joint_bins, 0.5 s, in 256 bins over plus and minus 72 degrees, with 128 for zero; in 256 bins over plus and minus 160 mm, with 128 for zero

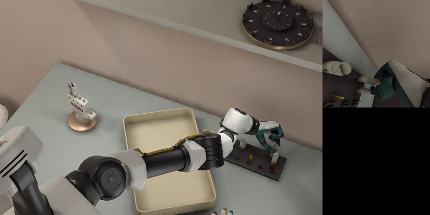R joints -43 64 45 35 -48 64, -106 -853 893, -68 -3 -73, 6 -100 -1, 12, tips 15 28 124, 15 66 125, 6 44 74, -10 40 66, -21 39 60. Torso joints 446. Base. Camera -495 101 2290, 45 -44 -78, -71 -71 -1

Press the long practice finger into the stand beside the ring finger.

129 128 127 128 128 128 14 128 130 128 128 124 127 128 128 128 128 128 128 128 128 128 128 128 128 128
